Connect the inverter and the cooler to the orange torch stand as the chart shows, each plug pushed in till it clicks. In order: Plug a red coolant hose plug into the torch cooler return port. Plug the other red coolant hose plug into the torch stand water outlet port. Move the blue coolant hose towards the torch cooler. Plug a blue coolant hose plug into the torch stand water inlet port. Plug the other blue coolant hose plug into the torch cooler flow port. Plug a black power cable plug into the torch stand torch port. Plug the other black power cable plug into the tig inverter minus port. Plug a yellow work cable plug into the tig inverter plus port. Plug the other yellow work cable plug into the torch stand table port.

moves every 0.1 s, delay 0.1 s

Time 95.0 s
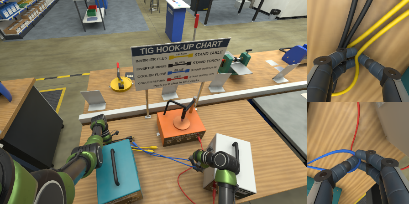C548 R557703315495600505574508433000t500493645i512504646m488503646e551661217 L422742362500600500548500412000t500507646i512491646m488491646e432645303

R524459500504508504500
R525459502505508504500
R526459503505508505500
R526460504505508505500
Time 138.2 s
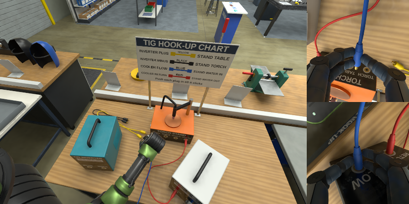C548 R544730271472586543434450556016t500484644i512517647m488517646e569643178 L500709340528594520406523526007t500512645i512488646m488488645e449662256

Rt500494502
hold
Rt500500501m500501501
R500498498
R500495497
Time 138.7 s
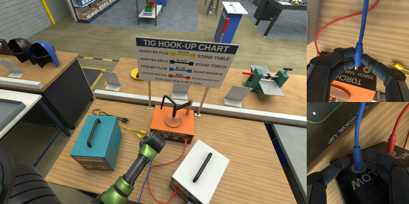C548 R544730271472586543433450556027t500477645i512522646m488521646e569643178 L499709340528594520406523526007t500512645i512488646m488488645e449662256

R501489493 L500499500
R502483489499499501500 L501499502
R503476482498498501500 L505498505498500499500
R504470477496497501500 L510498510497499499500
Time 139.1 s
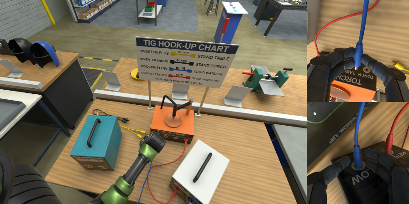C548 R545726268471586542433450555027t500478645i512522646m488521647e569641175 L500709341528594520406523526007t500512645i512488646m488488645e450662257

R504464473492495502500 L519498516495499498500
R506459473489493502500 L528500522494499498500
R507457478486492502500 L537506525493499499500
R508458483485492501500 L544514525494498500500
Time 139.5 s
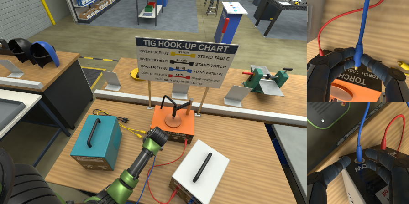C548 R547714259467589532431454556027t500478645i512522646m488521647e559636168 L507709347530594515406526524007t500512645i512488646m488488645e457660267

R508464490487493501500 L548525521495497501500
R508472495490494500500 L550535517496497501500
R507481499493496500500 L546540512497498501500
R505488502496497500500 L539540509
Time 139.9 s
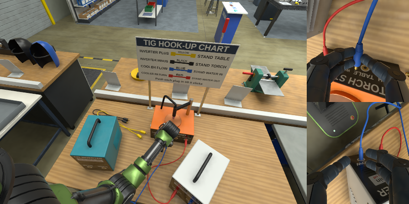C548 R549703255465592518427461556027t500478645i512522646m488521647e551638169 L522716353529595510406527520007t500512645i512488646m488488645e467656277

R503494503498498500500 L529532505499499500500
R501497502 L519522503500499500500
L510512501
R499499500500500499500
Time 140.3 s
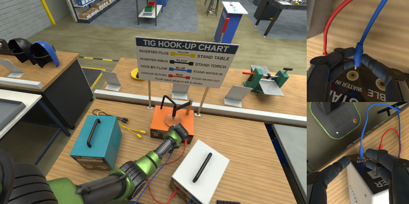C548 R551700256464592513425463555027t500478645i512522646m488521647e548640173 L533729355528596509405526518007t500513645i512488646m488488645e478649286

hold
hold
hold
L501499502500499500500
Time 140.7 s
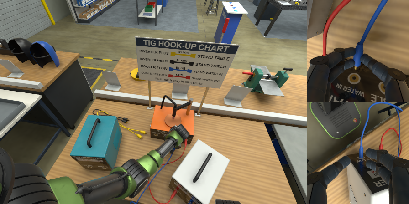C548 R551700256465593513425464555027t500478645i512522646m488521647e549640173 L534730356528596509405526518007t500513645i512488646m488488645e478649287

L502499506500498500500
L503498512500496499500t500469481m500523488
R499500500 L504499516500496499500
L504498518501496499500
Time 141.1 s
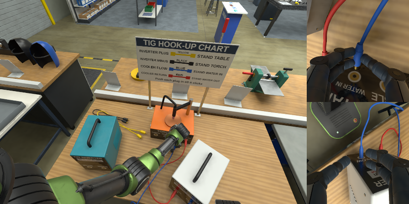C548 R551700256465593513425464555027t500478645i512522646m488521647e549640173 L535730358528596510405526515007t500513645i512488646m488488645e480648288

L504498515
L502498512
L502499509500499500500
L501499507
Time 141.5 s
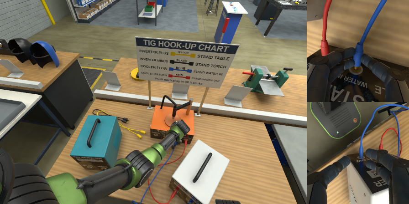C548 R551700257465593513425464555027t500478645i512522646m488521647e549641173 L536729363528595511405527513007t500512645i512488646m488488645e483644293

L501499505
hold
hold
hold
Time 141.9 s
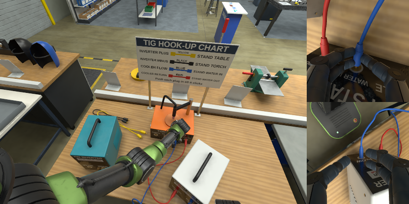C548 R551700257465593513425464555027t500478645i512522646m488521647e549641174 L536730365528595511404527513007t500512645i512488646m488489645e484642296

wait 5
L500499504
L501499506
L501499509
L501500509
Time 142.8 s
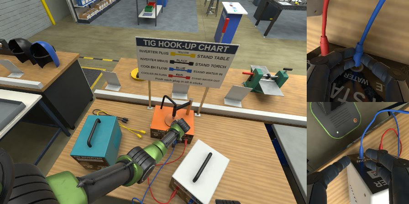C548 R551700257465593513425464555027t500478645i512522646m488521647e549641173 L537730366528596510404526513007t500512645i512488646m488488645e485641297

L501499510
L502499511
L502499513t500468479i500525487
L502499514
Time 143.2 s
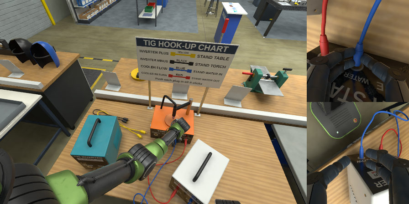C548 R551700257465593513425464555027t500478645i512522646m488521647e549641175 L537730367528596510404526513007t500512645i512488646m488489645e486639300

L502499515
L502499515
L500500502500500500500
L500500501501499500500
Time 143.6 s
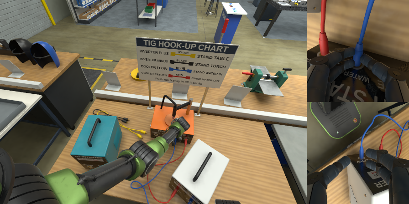C548 R551700257465593514425464555027t500478645i512522646m488521647e550641175 L537730369528596510404526513007t500512644i512488646m488488645e488637302

hold
L500500502
hold
hold
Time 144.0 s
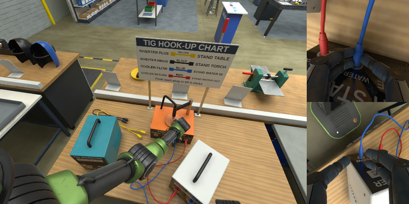C548 R551700257465593513425464555027t500478645i512522646m488521647e549641173 L537730367527596510404526513007t500512644i512487646m488488645e486639298

L499499500501499499500
L499499498t500475486i500520491m500518492
Lt500491496i500507498m500506498
L499499498500500500500t500501500i500499500m500499500
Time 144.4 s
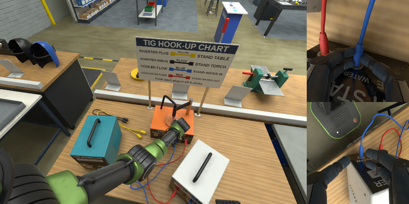C548 R551700257465593513425464555027t500478645i512522646m488521647e549641173 L537729366528595511404527512008t500513644i512487646m488488645e485640297

Lt500502500i500498500m500498500
Lt500503500i500497500m500497500
L499500498t500503500i500496500m500496500
Lt500507500i500494500m500492501
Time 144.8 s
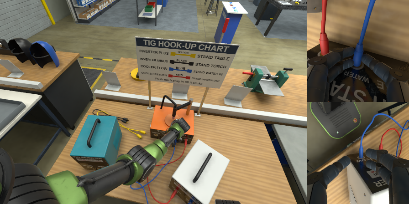C548 R551700256465593513425464555027t500478645i512522646m488521647e549641173 L537729366528595511404527513013t500516645i512485646m488485645e485640297

Lm500494501
hold
Lt500502501
Rt500499500m500501499 L499498499m500499501
L498495498
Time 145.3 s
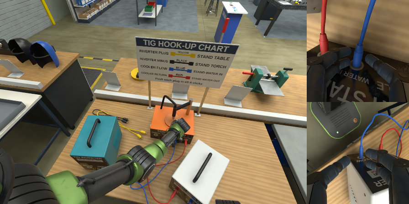C548 R551700256465593513425464555027t500478645i512522646m488521647e549641173 L536730366528595511404526512026t500522645i512479646m488479646e485641297

Rm500501500 L497491497
R502499497499497499500 L494485494
R506499494498493497500 L491479491499501500500
R513498491495485495500 L488473487499502501500
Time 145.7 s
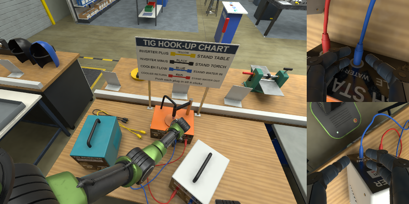C548 R551700256465593512424464554028t500477645i512522646m488523647e548641173 L535726365528595511404526513027t500523646i512479646m488478647e482644293

R521496490493478492500 L485469486498503501500
R530492493490473489500 L483467488
R537487500489470487500 L481465494498502500500
R543481512489469485500 L480462504499502499500
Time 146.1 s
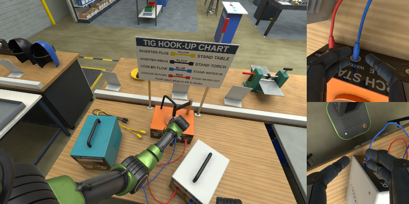C548 R559698253473596496410476535028t500477645i512522646m488523647e547644178 L531716361527596509405526515027t500523646i512479646m488478647e476649288

R546475522489470485500 L478459513500502498500
R548468532490473486500 L477457520501502497500
R550462536490477487500 L475455524502502497500
R552457537492482490500 L474454527503502496500
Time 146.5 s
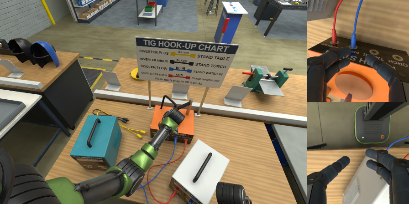C548 R573691259491597479401492507028t500477645i512522646m488523647e547650188 L525704365529595508405528517027t500523646i512479646m488478647e473650288

R552455533493486493500 L474454528504501496500
R551455527495491495500 L475456526504501496500
R548458521496494496500 L477460523504501496500
R538467515498496497500 L482468518503501497500
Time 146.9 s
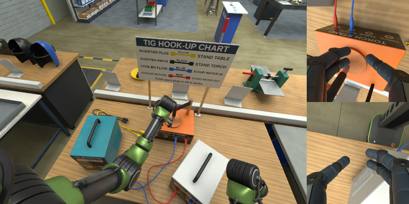C548 R592676270504595470401500489028t500477645i512522646m488523647e547659210 L516688374534593511407532519027t500523646i512479646m488478647e470649292

R527477509 L487478512503501498500
R514487504499499498500 L493487506
L496494501
hold
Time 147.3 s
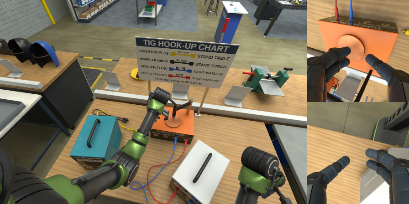C548 R603667274507595468401502486028t500477645i512522646m488523647e550662223 L511679379537592514408534522027t500523646i512479646m488478647e468648294

hold
hold
hold
hold
B501502503
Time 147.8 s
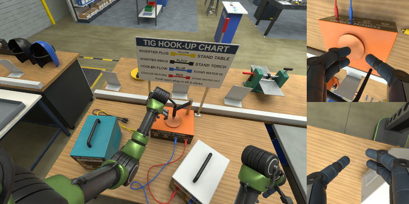C548 R603667275508594467401503486028t500477645i512522646m488523647e551662224 L511679379537592514408534522027t500523646i512479646m488478647e468648295

B506508511
B513518523
B521528535
B527537546
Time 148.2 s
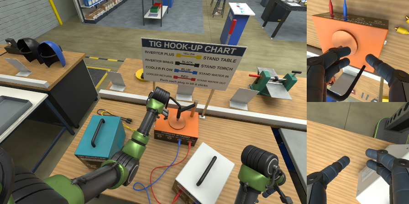C548 R602667276507594468401503486028t500477645i512522646m488523647e548662227 L509678381536592515408533522027t500523646i512479646m488478647e465648298

R494498505 L494502504499500499500 B531544556
B535549563
L498499499 B537553568
B538555570
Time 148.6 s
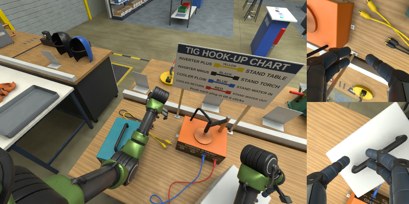C548 R603667275508594467401503486028t500477645i512522646m488523647e550662223 L510679379537592514408534522027t500523646i512479646m488478647e468648294

B537556570
B537554568
B534550564
B531544557
